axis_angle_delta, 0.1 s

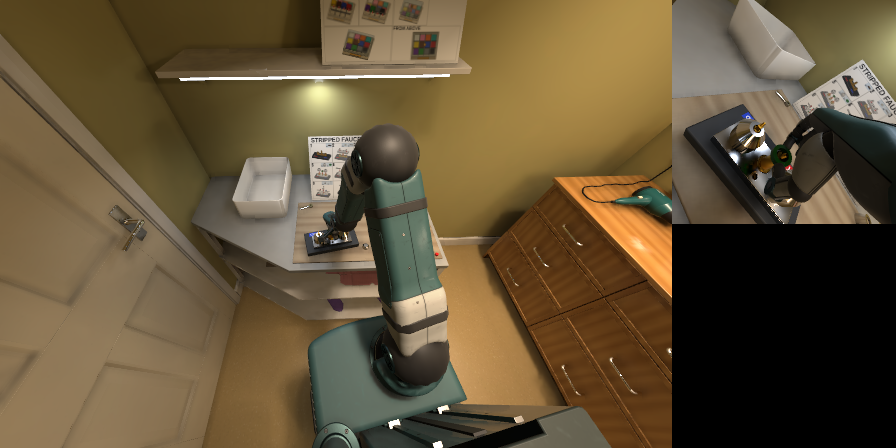R 549 60 84, 3 -6 -100, 98 19 1, 16, tips 17 24 106, 18 63 108, 6 45 63. Base. Head -12 52. Camera 14 157 821, 61 -13 -78, -21 -98 0

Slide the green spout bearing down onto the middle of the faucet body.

position: 0.0 0.0 -0.2; rotation: -0.48 -0.34 -0.81 0.1; gripper: 1.4; thumb: 0.1 0.0 0.0; index: 0.0 -0.1 0.0; middle: 0.0 -0.1 0.1
